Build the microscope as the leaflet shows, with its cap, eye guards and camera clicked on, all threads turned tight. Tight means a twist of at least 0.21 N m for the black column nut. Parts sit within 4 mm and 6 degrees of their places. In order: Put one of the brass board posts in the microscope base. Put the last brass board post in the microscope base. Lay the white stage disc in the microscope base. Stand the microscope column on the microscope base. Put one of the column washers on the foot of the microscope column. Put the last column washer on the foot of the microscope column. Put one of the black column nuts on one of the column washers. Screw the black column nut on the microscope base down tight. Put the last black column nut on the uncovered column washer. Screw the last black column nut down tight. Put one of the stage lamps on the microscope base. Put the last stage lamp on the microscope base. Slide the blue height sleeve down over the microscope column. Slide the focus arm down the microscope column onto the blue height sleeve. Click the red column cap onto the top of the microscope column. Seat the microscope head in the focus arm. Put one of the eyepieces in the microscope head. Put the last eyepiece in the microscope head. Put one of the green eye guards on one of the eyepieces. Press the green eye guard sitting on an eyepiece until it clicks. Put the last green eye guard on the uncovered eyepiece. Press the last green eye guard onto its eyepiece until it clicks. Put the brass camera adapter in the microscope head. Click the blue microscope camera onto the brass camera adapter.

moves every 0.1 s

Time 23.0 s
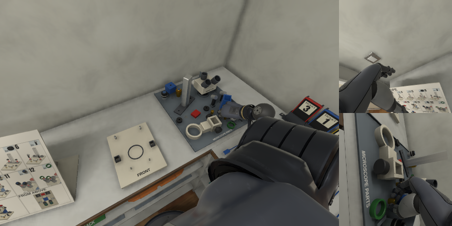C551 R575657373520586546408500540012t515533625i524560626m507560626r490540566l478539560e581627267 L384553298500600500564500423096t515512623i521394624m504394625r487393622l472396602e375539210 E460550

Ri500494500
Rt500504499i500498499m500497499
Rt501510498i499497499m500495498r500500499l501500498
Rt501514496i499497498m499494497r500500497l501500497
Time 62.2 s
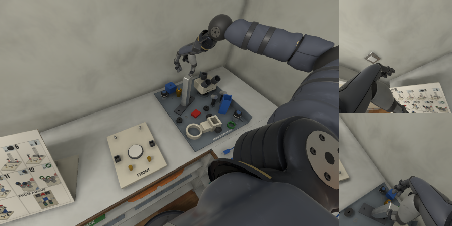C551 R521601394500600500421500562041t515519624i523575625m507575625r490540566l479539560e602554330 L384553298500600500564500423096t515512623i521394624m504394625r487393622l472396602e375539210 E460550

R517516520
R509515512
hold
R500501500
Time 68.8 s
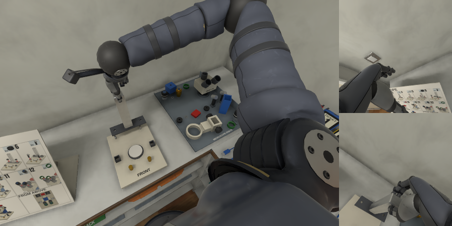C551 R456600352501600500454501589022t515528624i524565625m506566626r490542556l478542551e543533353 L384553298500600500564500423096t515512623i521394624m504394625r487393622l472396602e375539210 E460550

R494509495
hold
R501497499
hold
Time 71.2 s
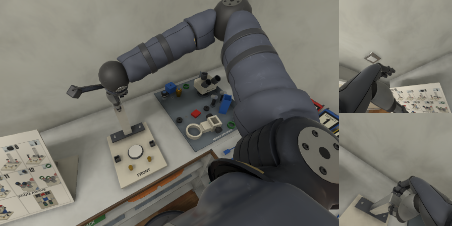C551 R454609351499600498456501590022t515528624i524565625m507566625r490543556l478542551e540538354 L384553298500600500564500423096t515512623i521394624m504394625r487393622l472396602e375539209 E460550

R501498499
hold
hold
R502499500500497500500
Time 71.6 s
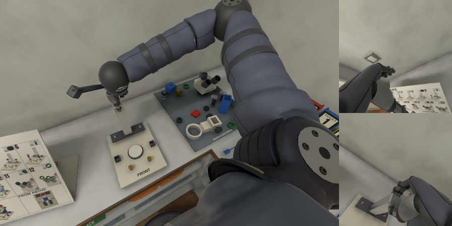C551 R454609351499600498456501590022t515528624i524565625m507566625r490543556l478542551e539538354 L384553298500600500564500423096t515512623i521394624m504394625r487393622l472396602e375539210 E460550

R503499501500495500500
R502500502500500500500
R498501502500507500500
R496502499500504500500
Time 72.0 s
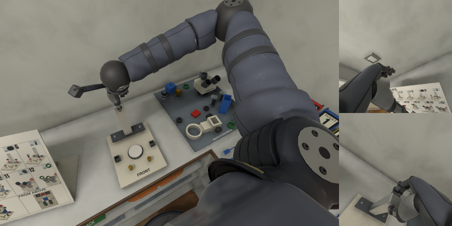C551 R454609351499600498455501589022t515528624i524565625m507566625r490543556l478542551e539539354 L383553298500600500564500423096t515512623i521394624m504394625r487393622l472396602e374539210 E460550

R497502496500495500500
R500499495500496501500
R505498496501505501500
R504498499
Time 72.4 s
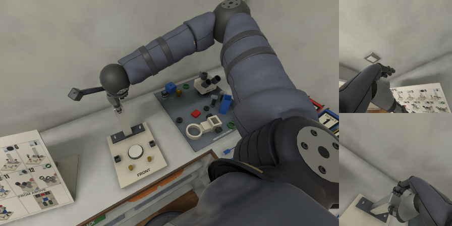C551 R454611350499600499457500590022t515528624i524565625m507566625r490543556l478542551e539540354 L384553298500600500564500423096t515512623i521394624m504394625r487393622l472396602e375539209 E460550

R500499501500499500500
R498499502t503526491
R500498501500498500500
R501498500500499500500
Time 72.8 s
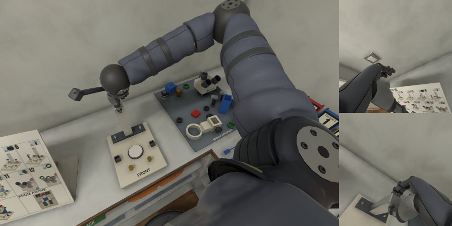C551 R454611351499600499456500590022t515528624i524565625m507566625r490543556l478542551e540540354 L384553298500600500564500423096t515512623i521394624m504394625r487393622l472396602e375539210 E460550

hold
hold
R500499499
R500500499
hold
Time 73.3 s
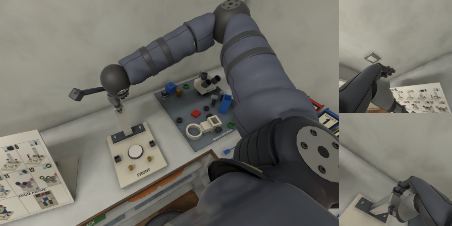C551 R454611351499600499456500590022t515528624i524565625m507565625r490543556l478542551e539540354 L384553298500600500564500423096t515512623i521394624m504394625r487393622l472396602e375539210 E460550

hold
R500500500
hold
R500502500t502523492i498487496m499491496
Rt502521494i498492498m499490496
Rt500506500i498506502m498479483r500500501
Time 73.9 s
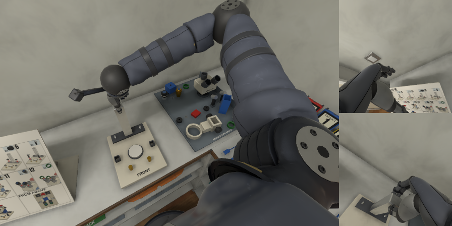C551 R454612351499600499456500590023t515528624i524565625m506566625r490543556l478542551e539540355 L383553298500600500564500423096t515512623i521394624m504394625r487393622l472396602e374539210 E460550

Rt500483503i498524503m499477470r500498503l500499501
Rt499466500i496535500m500478457l501498505
Rt500473497i496531496m502487464r500499505l500499504
R501499500t500482496i494517495m501498481r500499504l500499506
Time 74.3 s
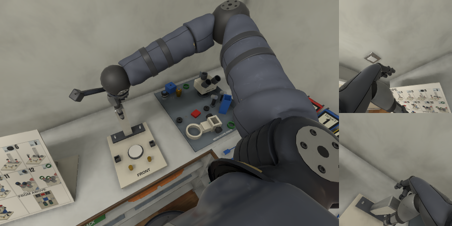C551 R454612351499600499455501590059t514497625i519599626m506543584r490541560l479540555e539540355 L384553298500600500564500423096t515512623i521394624m504394625r487393622l472396602e375539210 E460550

Rm500499493
Rm500500495r500500502l501499504
Rr500500502
Rm500501498r500500502
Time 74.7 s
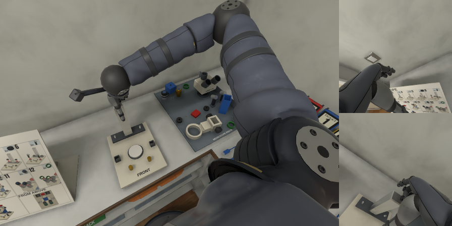C551 R454612351499600499456500590071t515488623i515606623m506543575r490541564l479539560e539540355 L384553298500600500564500423096t515512623i521394624m504394625r487393622l472396602e375539210 E460550

R500499500r500500502
R500490500e502492499
R501480500t500504502i500496502e505487498
R508475506t500501501i500498501e513486497
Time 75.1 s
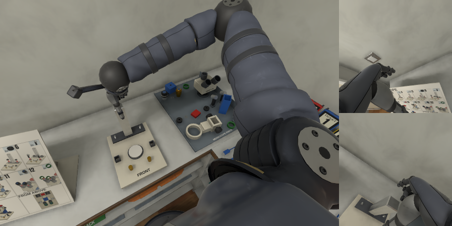C551 R454608351499600499455500590071t515489623i515605624m506544575r490541566l479539560e540538354 L384553298500600500564500423096t515512623i521394624m504394625r487393622l472396602e375539210 E460550

R516476514499501500500
R526480524498503499500
R535485532498504498500
R540497536497505498500
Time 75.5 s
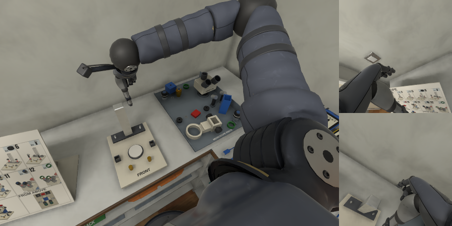C551 R464599360500600497459503591070t515489623i515604624m506544575r490541566l479539560e554536353 L384553298500600500564500423096t515512623i521394624m504394625r487393622l472396602e375539210 E460550

R540510536496506498500e538511495
R539520536496507498500e533511494
R537524535497507498500
R537526534496507498500
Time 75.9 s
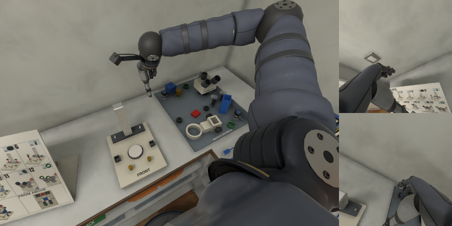C551 R481606375502600491468509594069t515489623i515604624m506544575r490541566l479539560e568541350 L383553298500600500564500423096t515512623i521394624m504394625r487393622l472396602e375539210 E460550

R537527534496507498500
R535531532496507498500
R533535530496507498500e510509497
R530539527497507499500
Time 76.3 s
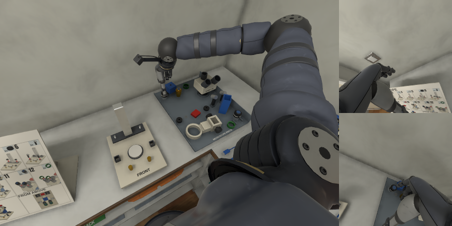C551 R496619388503599484478516596069t515489623i515604624m506544575r490541566l479539560e575546349 L383553298500600500564500423096t515512623i521394624m504394625r487393622l472396602e374539210 E460550

R527541525497507499500
R523546521497506499500
R520547518498505499500
R515541513
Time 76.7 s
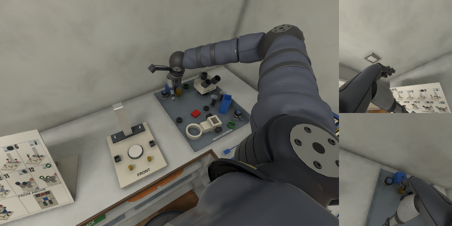C551 R507638397503598479487521597069t515489623i515604624m506544575r490541566l479539560e574552349 L384553298500600500564500423096t515512623i521394624m504394625r487393622l472396602e374539210 E460550

R510530509
R505517504e496503502
R501506501
hold
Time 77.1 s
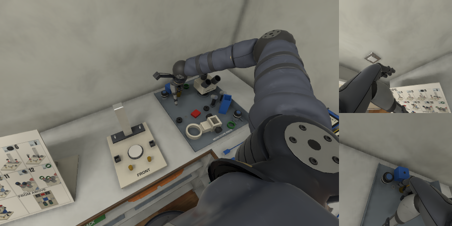C551 R509647400503598479487521597069t515489623i515604624m506544575r490541566l479539560e572555350 L384553298500600500564500423096t515512623i521394624m504394625r487393622l472396602e375539210 E460550

hold
hold
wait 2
R500500501
hold
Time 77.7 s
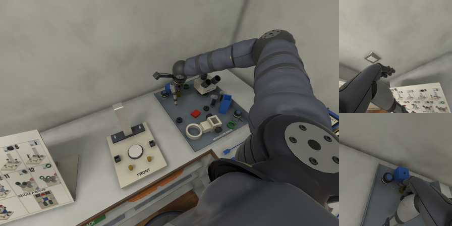C551 R509647400503598479487521597069t515489623i515604624m506544575r490541566l479539560e572555350 L383553298500600500564500423096t515512623i521394624m504394625r487393622l472396602e375539210 E460550

hold
R500508500
R500516499
R500518499
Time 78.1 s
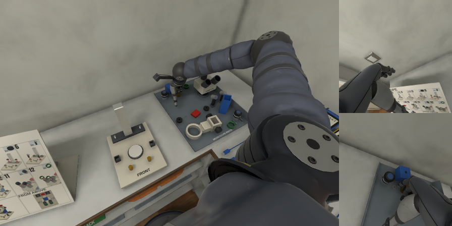C551 R509650400503598479487521597069t515489623i515604624m506544575r490541566l479539560e571556351 L383553298500600500564500423096t515512623i521394624m504394625r487393622l472396602e375539210 E460550

R499515499500500501500
R499511500
R501507499
R505504495e507505497
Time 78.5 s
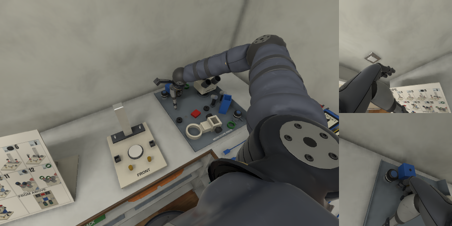C551 R509655400502598479487521597070t515489623i515604624m506544575r490541566l479539560e569558351 L384553298500600500564500423096t515512623i521394624m504394625r487393622l472396602e375539210 E460550

R509502491e513505495
R513502489
R513501488
R512501488
